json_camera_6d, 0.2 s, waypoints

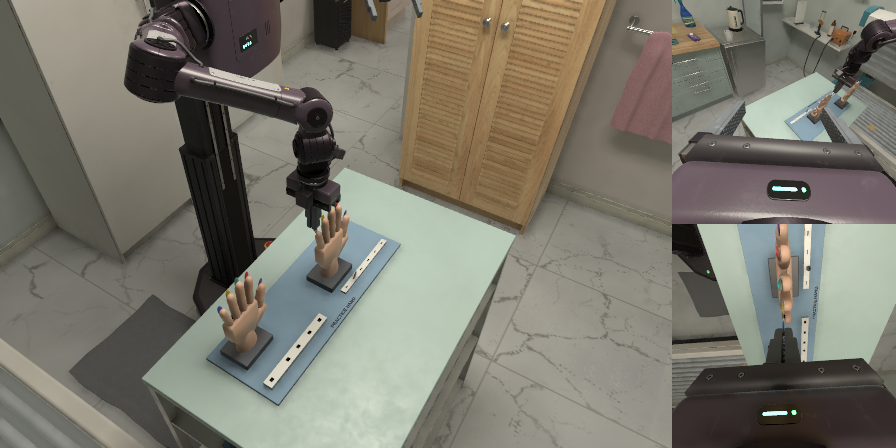R -51 -4 1211, -3 73 68, 85 37 -37, 2. L 152 -527 1342, 22 92 -33, -96 15 -21, 110. Base. Camera 1107, 0 -70 -71
{"right": {"position": [-0.051, -0.004, 1.211], "rotation": [0.527, -0.569, 0.631, 0.850, 0.375, -0.371], "gripper": 0.002}, "left": {"position": [0.152, -0.527, 1.342], "rotation": [0.147, -0.364, -0.920, -0.965, 0.153, -0.215], "gripper": 0.110}, "base": [0.000, 0.000, 0.000]}

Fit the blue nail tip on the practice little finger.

{"right": {"position": [-0.049, 0.002, 1.217], "rotation": [0.526, -0.570, 0.631, 0.850, 0.373, -0.372], "gripper": 0.000}, "left": {"position": [0.152, -0.527, 1.342], "rotation": [0.147, -0.363, -0.920, -0.965, 0.154, -0.215], "gripper": 0.110}, "base": [0.000, 0.000, 0.000]}
